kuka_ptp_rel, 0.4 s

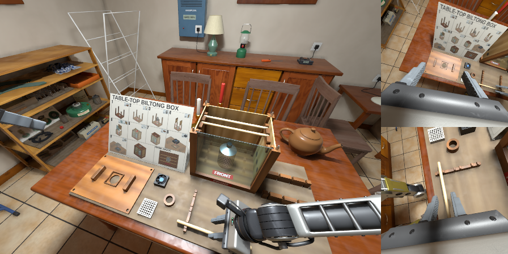R joints 59 50 -111 128 -149 41 23, 263 -63 82, 14 51 -85, 97 -25 0, 31. L joints 113 105 -87 128 -88 80 15, 361 398 406, 56 -10 -82, -18 -98 0, 90. Torso joints 487. Base. Camera 125 4 609, 76 4 -65, 5 -100 0

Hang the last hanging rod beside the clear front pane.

R: PTP_REL {A1 -0.85, A2 -0.36, A3 -0.28, A4 -1.19, A5 -0.98, A6 -0.83, A7 0.16}
